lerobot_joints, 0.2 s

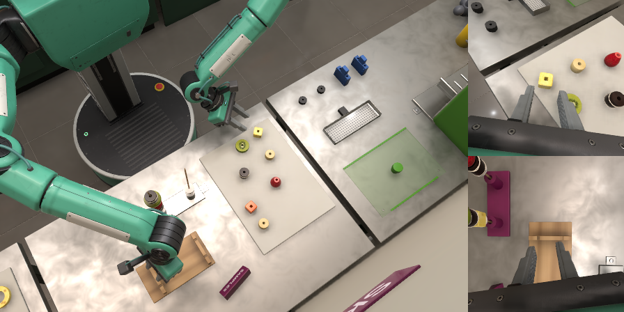R joints 106 21 -124 63 -80 84 122, 755 -266 913, 2 -34 -94, -100 -8 1, 30. L joints 107 27 -127 123 55 -91 -39, 546 198 859, 54 45 -71, 64 -77 0, 36. Torso joints 554. Base. Camera 956 -197 1936, -29 26 -92, 63 78 2
{"right_j1.pos": 106.2, "right_j2.pos": 20.8, "right_j3.pos": -124.1, "right_j4.pos": 62.9, "right_j5.pos": -80.2, "right_j6.pos": 83.7, "right_j7.pos": 122.5, "right_grip.pos": 27, "left_j1.pos": 107.1, "left_j2.pos": 26.9, "left_j3.pos": -127.3, "left_j4.pos": 123.3, "left_j5.pos": 55.4, "left_j6.pos": -90.8, "left_j7.pos": -38.8, "left_grip.pos": 33, "t1.pos": 554.3, "forward.pos": 0.0, "left.pos": 0.0, "turn_left.pos": 0.0}

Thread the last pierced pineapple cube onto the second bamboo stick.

{"right_j1.pos": 106.2, "right_j2.pos": 20.7, "right_j3.pos": -124.0, "right_j4.pos": 62.8, "right_j5.pos": -80.2, "right_j6.pos": 83.9, "right_j7.pos": 122.4, "right_grip.pos": 27, "left_j1.pos": 104.6, "left_j2.pos": 28.8, "left_j3.pos": -128.0, "left_j4.pos": 120.6, "left_j5.pos": 51.9, "left_j6.pos": -89.1, "left_j7.pos": -41.1, "left_grip.pos": 33, "t1.pos": 552.7, "forward.pos": -0.1, "left.pos": 0.1, "turn_left.pos": 0.0}
